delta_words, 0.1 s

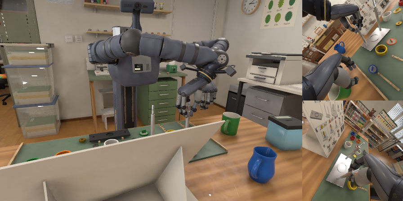R 144 240 592, -1 100 -1, -97 -1 -24, 7, tips 13 34 124, 23 56 124, 7 57 125, -10 43 57, -22 41 51. L 248 269 768, 0 100 0, -4 0 100, 27, tips 15 -26 124, 23 -68 125, 7 -68 125, -10 -40 66, -21 -39 60. Base. Camera 411, 1 31 95, 100 -2 0

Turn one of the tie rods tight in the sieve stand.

R left 1 near 1 ccw 3 close 7t501503499i499500500m500500501r500500501l500501500 L right 0 tipaway 0 open 1t500500500i500499500m500500500r500500500l499500500 B500500500
